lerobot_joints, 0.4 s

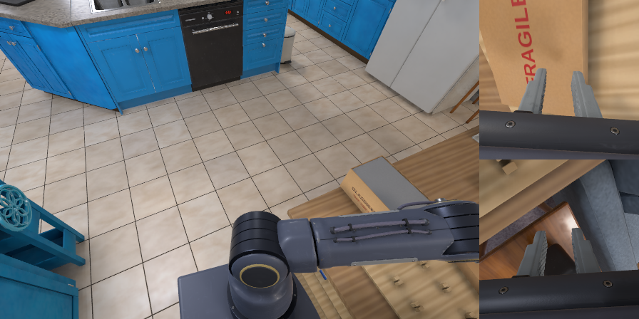R joints 1 63 0 68 -45 33 -46, 679 -211 105, 36 -8 -93, 90 -21 37, 28. L joints -17 83 -32 38 17 44 -100, 748 80 105, 36 -8 -93, -90 21 -37, 28. Torso joints 581. Base. Head 76 52. Camera -6 72 828, 15 60 -78, 97 -25 0
{"right_j1.pos": 1.2, "right_j2.pos": 63.4, "right_j3.pos": 0.0, "right_j4.pos": 68.4, "right_j5.pos": -45.5, "right_j6.pos": 32.7, "right_j7.pos": -46.3, "right_grip.pos": 25, "left_j1.pos": -16.7, "left_j2.pos": 82.9, "left_j3.pos": -31.5, "left_j4.pos": 37.8, "left_j5.pos": 16.7, "left_j6.pos": 43.6, "left_j7.pos": -99.8, "left_grip.pos": 25, "t1.pos": 580.8, "forward.pos": 0.0, "left.pos": 0.0, "turn_left.pos": 0.0, "pan.pos": 75.7, "tilt.pos": 51.7}

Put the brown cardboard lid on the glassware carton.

{"right_j1.pos": 1.2, "right_j2.pos": 63.2, "right_j3.pos": -0.1, "right_j4.pos": 68.7, "right_j5.pos": -45.6, "right_j6.pos": 32.5, "right_j7.pos": -46.1, "right_grip.pos": 25, "left_j1.pos": -16.9, "left_j2.pos": 82.6, "left_j3.pos": -31.5, "left_j4.pos": 38.2, "left_j5.pos": 16.7, "left_j6.pos": 43.3, "left_j7.pos": -99.8, "left_grip.pos": 25, "t1.pos": 580.9, "forward.pos": 37.6, "left.pos": -8.8, "turn_left.pos": 9.1, "pan.pos": 75.7, "tilt.pos": 51.6}
